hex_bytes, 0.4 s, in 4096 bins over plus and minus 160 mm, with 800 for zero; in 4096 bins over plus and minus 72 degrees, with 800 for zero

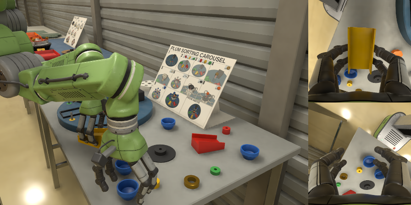R -63 387 441, 0 100 0, -90 0 43, 72, tips 18 -44 146, 18 44 146, -18 44 146, -18 -44 147. L -186 415 711, 0 100 0, 45 0 89, 49, tips 18 35 146, 18 -30 146, -18 -31 146, -18 34 146. Base. Camera 489, 0 39 92, 100 0 0

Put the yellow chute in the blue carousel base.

8008008008008008006D080080080080080080080080080080080080085E84C7F08028027D6BAB80081580D8007F280D8007F280D80081480D800800800
